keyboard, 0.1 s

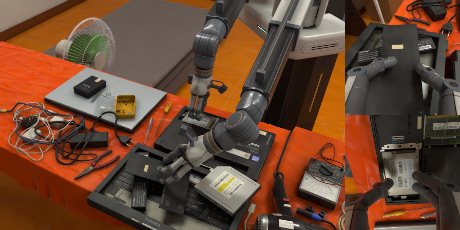R 105 721 948, -1 100 -1, -45 -2 -89, 32, tips 0 -25 144, 12 24 146, -12 25 146. L -4 710 684, -76 65 8, 20 11 97, 43, tips 0 31 145, 12 -18 144, -12 -41 147. Camera 1497, 1 61 79, 100 -2 0

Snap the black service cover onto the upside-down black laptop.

R> z4 L> a2 r10 s1 x15
